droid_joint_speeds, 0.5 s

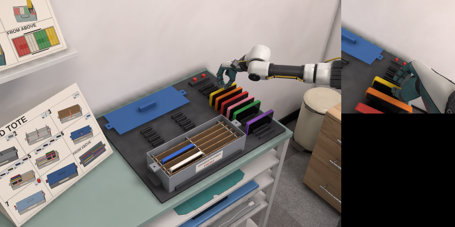R joints 11 53 57 32 -41 48, 415 -729 104, 21 4 -98, 50 -86 7, 17, tips 15 31 124, 24 63 126, 6 63 126, -10 40 66, -21 39 59. Torso joints 435. Base. Camera 720 555 1106, -5 -74 -67, -100 7 -1

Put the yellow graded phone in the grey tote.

[0.11, -0.09, -0.21, -0.02, 0.12, -0.14, 0.82, 0.000, 0.000, 0.000, 0.000, 0.000, 0.000, 0.000, 0.000, 0.000, 0.000, 0.000, 0.000, 0.000, 0.000, 0.000, 0.000, 0.000, 0.000, 0.000]
